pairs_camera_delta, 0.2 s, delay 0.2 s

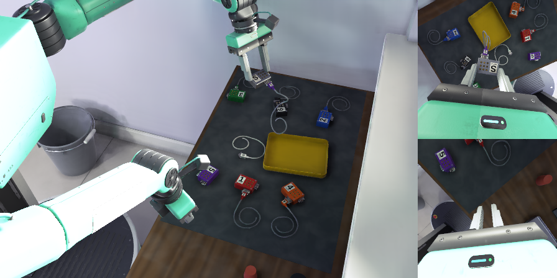R -56 170 988, 23 53 82, 63 56 -54, 20. L 129 -181 1150, 27 81 52, -82 47 -32, 49. Camera 941, -4 -67 -74

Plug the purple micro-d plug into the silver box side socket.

R: position x=+0 y=+0 z=+0 | L: position x=-6 y=+23 z=+91 rotation rx=-4.7 ry=-10.0 rz=-16.3 grip=-10
